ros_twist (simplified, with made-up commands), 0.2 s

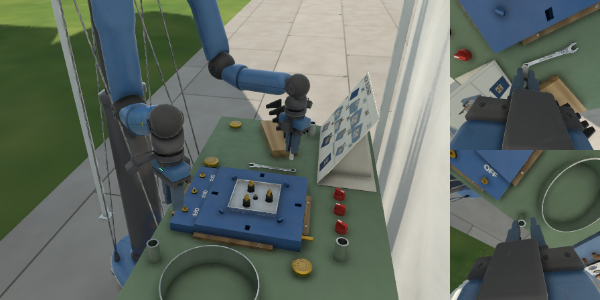R 320 -395 180, 0 0 -100, 89 -45 0, 24. L 497 73 114, 0 0 -100, -90 43 0, 12. Base. Camera 735 -1004 768, -35 78 -52, 91 40 -1

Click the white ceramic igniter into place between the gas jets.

right_twist: {linear: {x: 0.000, y: 0.000, z: 0.000}, angular: {x: 0.00, y: 0.00, z: 0.00}}
right_gripper: {position: 0.024}
left_twist: {linear: {x: -0.068, y: -0.271, z: 0.014}, angular: {x: 0.03, y: -0.01, z: -0.54}}
left_gripper: {position: 0.000}
cmd_vel: {linear: {x: 0.000, y: 0.000}, angular: {z: 0.00}}
